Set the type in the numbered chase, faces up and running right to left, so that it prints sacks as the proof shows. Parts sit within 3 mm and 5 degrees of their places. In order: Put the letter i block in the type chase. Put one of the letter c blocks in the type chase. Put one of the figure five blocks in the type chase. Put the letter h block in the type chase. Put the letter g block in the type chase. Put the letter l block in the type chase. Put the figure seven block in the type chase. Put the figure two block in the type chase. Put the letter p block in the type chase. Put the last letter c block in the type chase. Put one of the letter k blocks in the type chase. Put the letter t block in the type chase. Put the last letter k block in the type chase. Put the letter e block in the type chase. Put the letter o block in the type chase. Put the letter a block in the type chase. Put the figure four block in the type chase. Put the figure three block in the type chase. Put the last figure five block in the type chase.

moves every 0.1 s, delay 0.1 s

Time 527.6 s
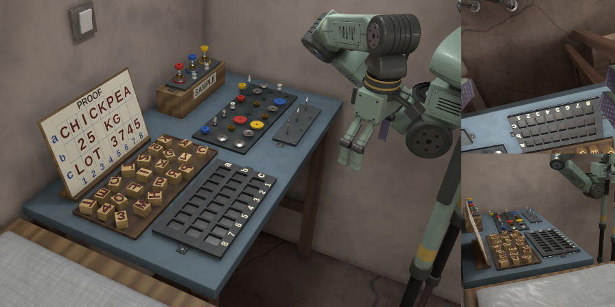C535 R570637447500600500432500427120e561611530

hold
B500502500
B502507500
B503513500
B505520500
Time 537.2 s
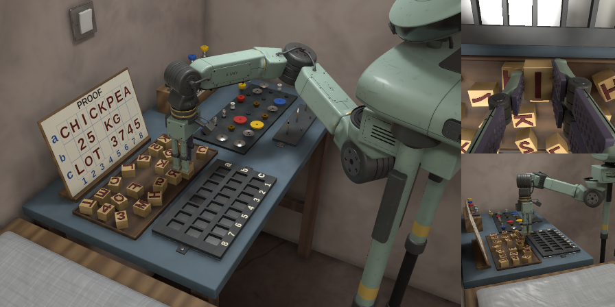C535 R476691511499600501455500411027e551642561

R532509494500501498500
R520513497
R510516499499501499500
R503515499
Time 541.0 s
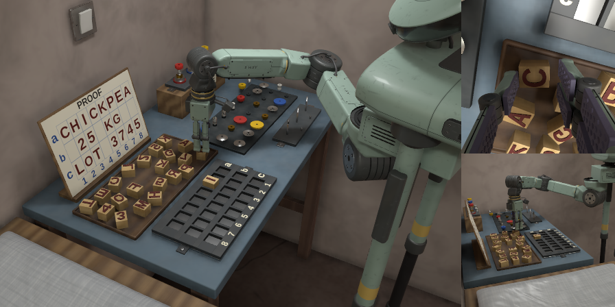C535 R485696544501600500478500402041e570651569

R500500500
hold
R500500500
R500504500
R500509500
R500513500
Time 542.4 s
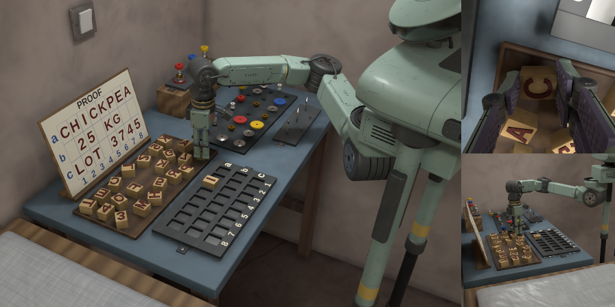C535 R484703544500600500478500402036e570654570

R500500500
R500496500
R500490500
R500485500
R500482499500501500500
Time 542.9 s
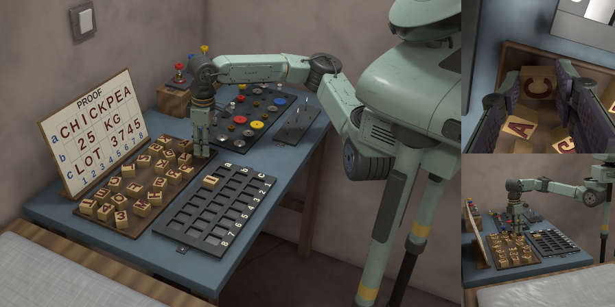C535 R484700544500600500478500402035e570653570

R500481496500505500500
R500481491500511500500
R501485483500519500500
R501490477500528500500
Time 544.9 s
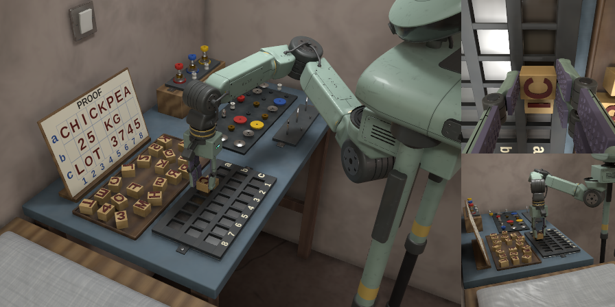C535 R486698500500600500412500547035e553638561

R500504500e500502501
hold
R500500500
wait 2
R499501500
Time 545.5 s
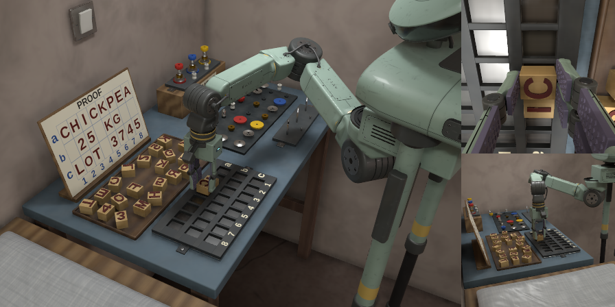C535 R486700500500600500411500546035e553639561

hold
R499504500
R500506501
R500507500
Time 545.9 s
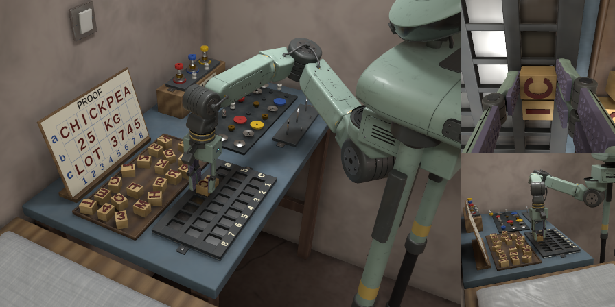C535 R486701500500600500411500546035e552640561

R500506500
R500504500
R500503500500500500510
R500502500500500500505
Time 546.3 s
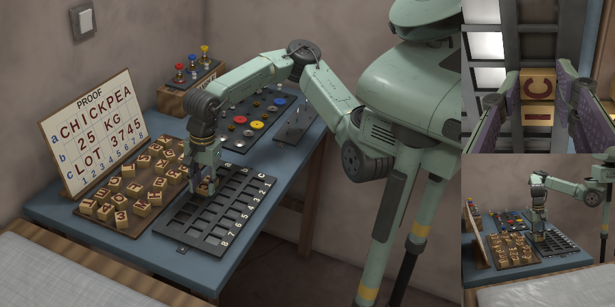C535 R486703500500600500411500546035e552641562

hold
hold
R500499500
R500496500
R500493500
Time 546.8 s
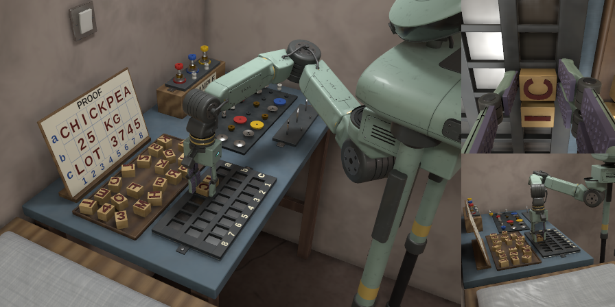C535 R486703500500600500411500546041e552641562

R500489500
R499486501
R495485501500499500500
R488485502500497500500
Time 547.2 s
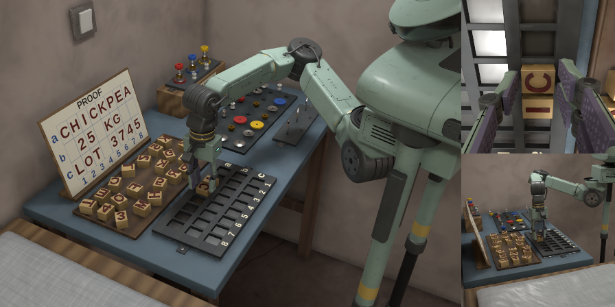C535 R486699500500600500411500546041e552639561

R478489504500495500500
R469493505500494500500
R462497506500492500500
R458499507500491500500
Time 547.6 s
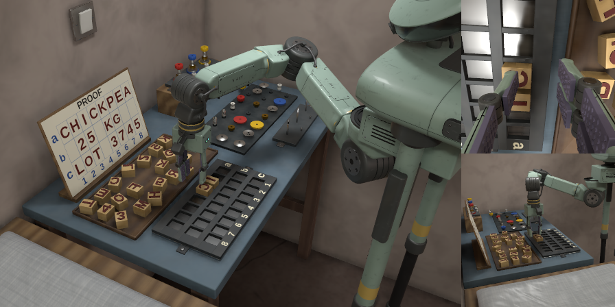C535 R477694502500600500409500541041e547638559

R461502507500491500500
R465503507501492501500
R473505505501494501500
R482507503
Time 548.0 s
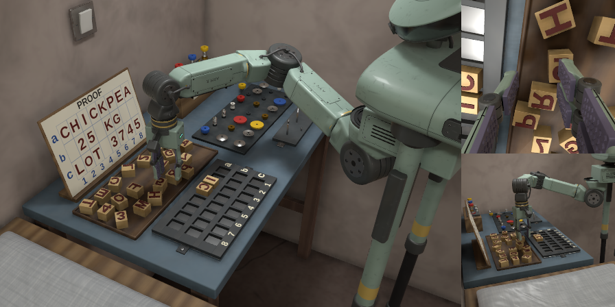C535 R461694505501600500404501529041e537641553

R492506502500498501500
R498502501500499501500
hold
hold
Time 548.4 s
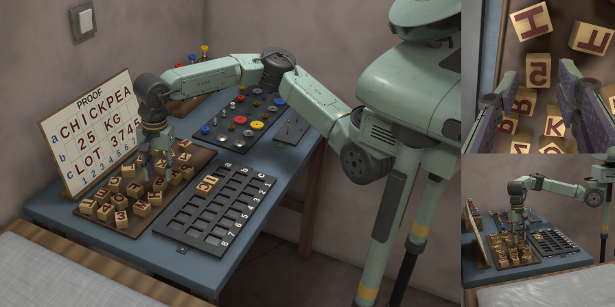C535 R456696506500600500403500526041e534642552

R499504500
R499509500
R500514500
R500514500
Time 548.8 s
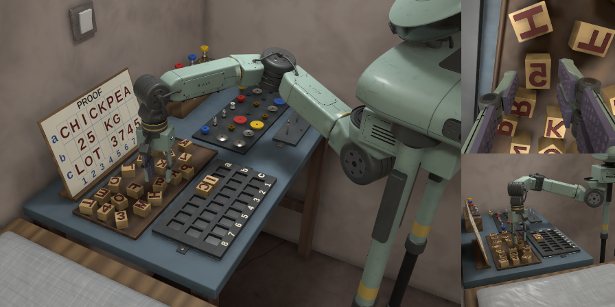C535 R456698506500600500403500526041e534643552

R500511500
R500508500500501500481
hold
R500501500500500500500
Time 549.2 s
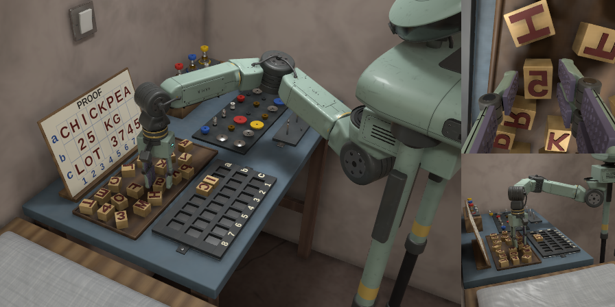C535 R456703506500600500403500526040e534645552

hold
hold
hold
R500499500500500500492
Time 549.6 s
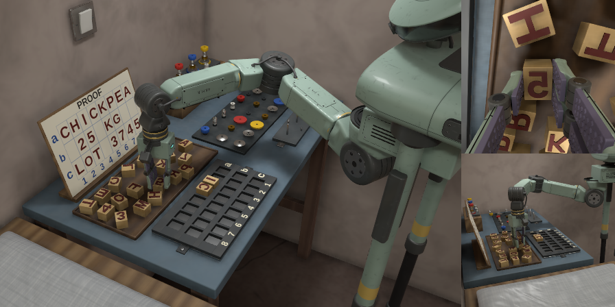C535 R456703506500600500403500526028e534645552

R500495500
R500490500
R500485500
R501482500500501500500
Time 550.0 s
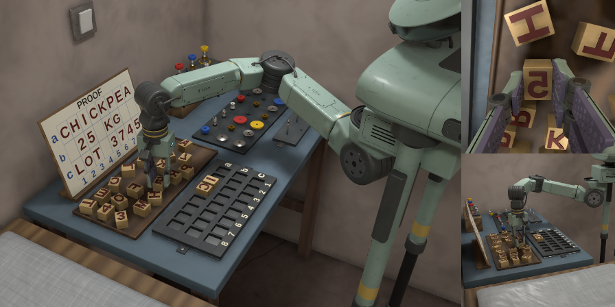C535 R456701506500600500403500526027e534644552

R504481500500505500500
R509481500500511500500
R517485499500519500500
R524490499500526500500
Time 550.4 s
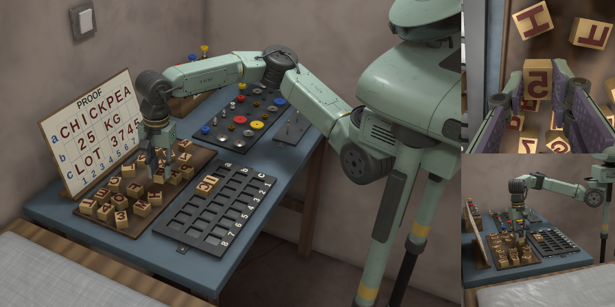C535 R458693506500600500406500534027e535640552

R530496498500533499500
R534498498500538499500
R536499498500540500500e527492512
R536499498499540500500e525502514
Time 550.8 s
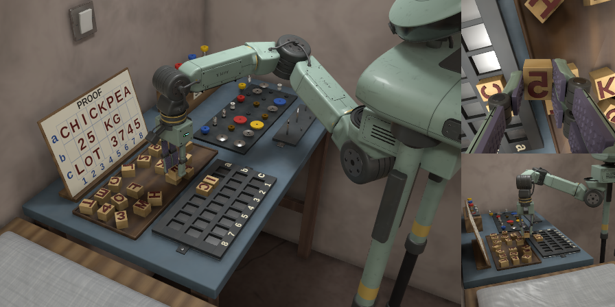C535 R470691505500600501430499572027e545634556

R537500498499541499500e526499512
R536501498500541499500e524501511
R536500498500541499500e524502510
R535501498499539499500e526498508
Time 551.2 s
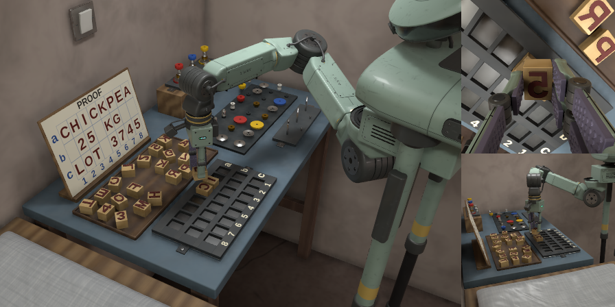C535 R485691504499600501482499598027e556633561

R532503498499535499500e523501508
R528505498500532499500e517508508
R520509499500523499500e512508506
R513513500500515500500
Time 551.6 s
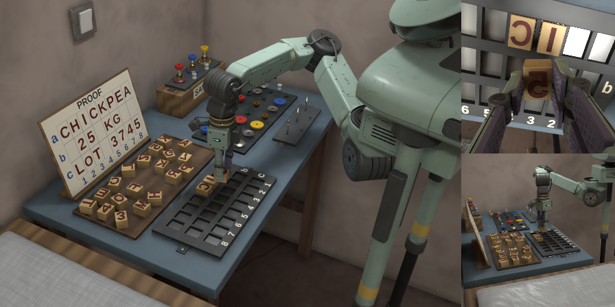C535 R499692503500600500533500594027e565635564

R506514500500508500500
R502515500
R500512500
R500508500
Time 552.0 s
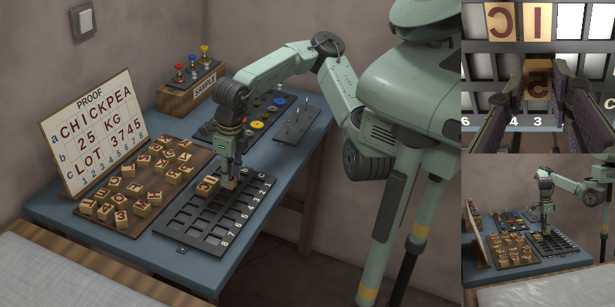C535 R502698503500600500547500588027e568636565

R500504500
hold
hold
hold
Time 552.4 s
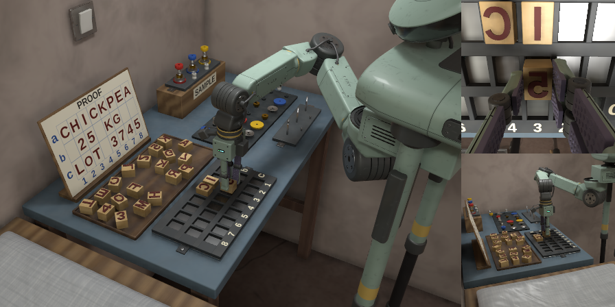C535 R502700503500600500547500588027e568637565

R500500500
R499502500
R499504500
R500506500
R500507500
R500506500
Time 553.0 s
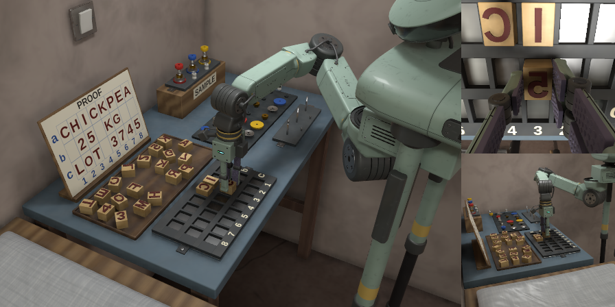C535 R502701503500600500547500588027e567638566

R500504500
R500503500500500500510
R500502500500500500505
hold
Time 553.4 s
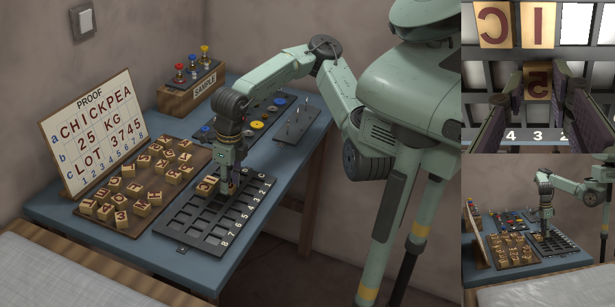C535 R502703503500600500547500588029e567639566

hold
R501499500
R500496500
R500493500
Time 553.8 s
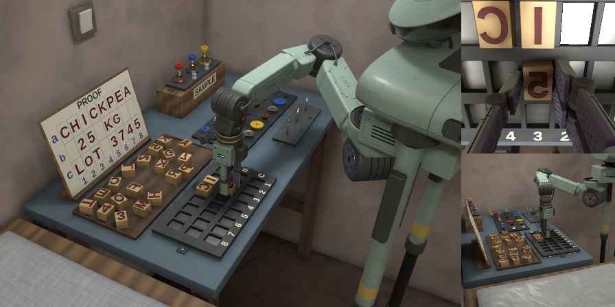C535 R502703503500600500547500588033e567639566

R500489500
R499486500500501500500
R493485499500504500500
R485485497500509500514
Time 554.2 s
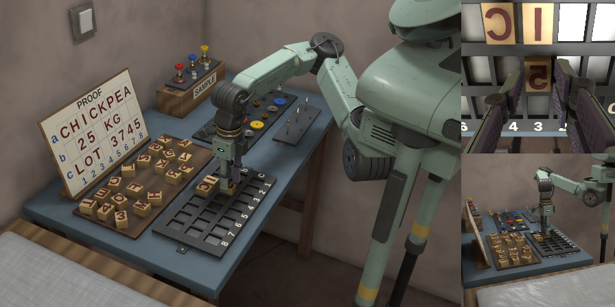C535 R502698503500600500548500588033e568637565

R473489494500516500500
R463493492500522500500e465500489
R454496490500528500500e456509487
R448499488500532500500e454503481
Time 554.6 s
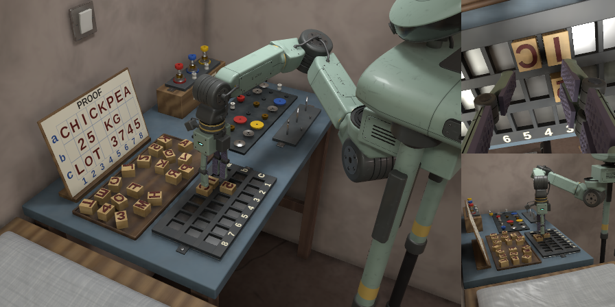C535 R489694500500600500569500573047e558634562

R445500487500533500500
R446500488501533501500
R451502489501530501500
R456503490500526501500
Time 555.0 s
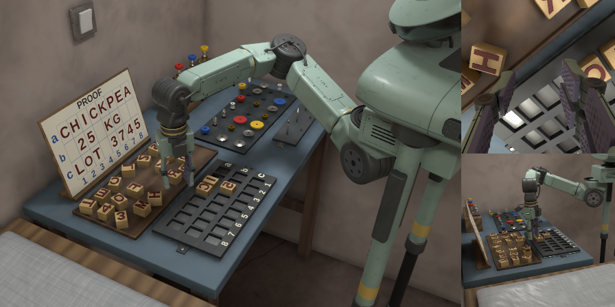C535 R467694495501600500595499533047e540633552

R468505493500519501500
R478507496500513501500
R490505499500507501500
R497502500
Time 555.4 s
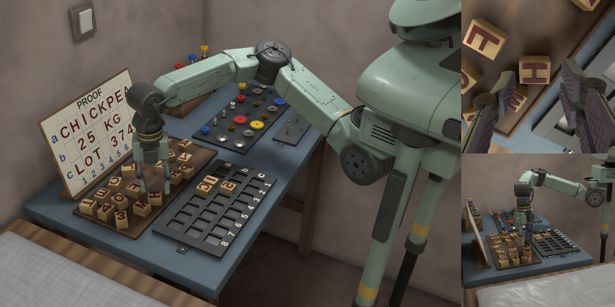C535 R454696493501600500600499508047e529633544

R500500500
hold
R500501500
R500504501
R500509501
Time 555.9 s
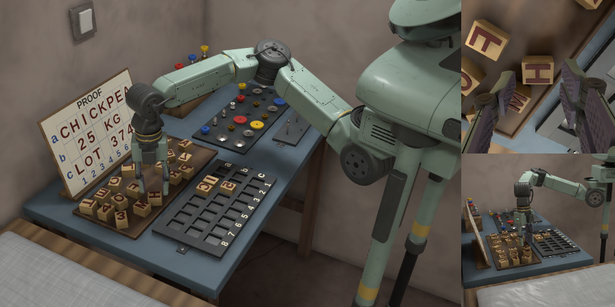C535 R454696493500600500600500507047e529634544

R500513501
R500515500
R500512500
R500507500
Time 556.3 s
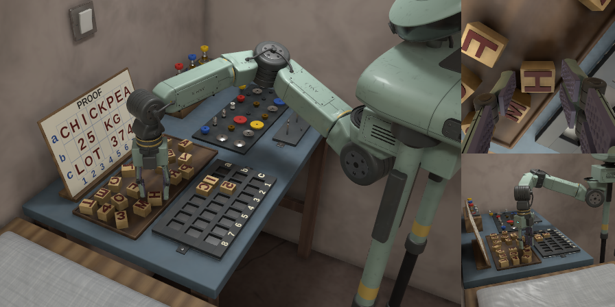C535 R454701493500600500600500507047e528636545

R500503500
hold
hold
R500500500500500500483
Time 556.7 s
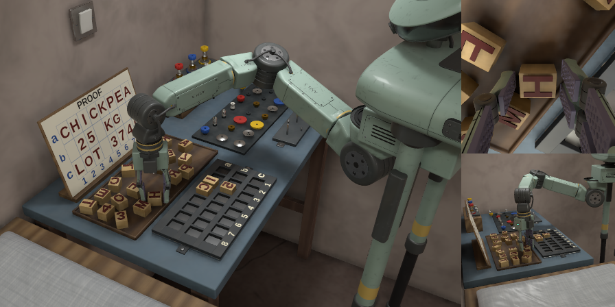C535 R454703493500600500600500507047e528637545

hold
hold
hold
hold
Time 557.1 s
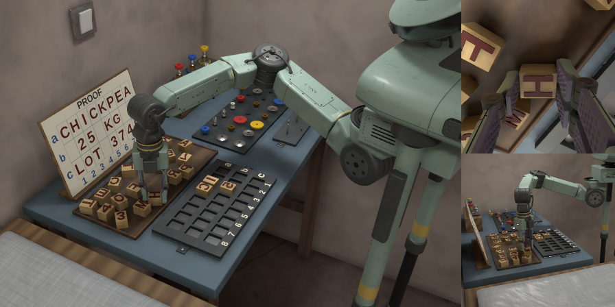C535 R454703493500600500600500507036e528637545

hold
R500499500500500500493
R500495500
R500490500
R500485500
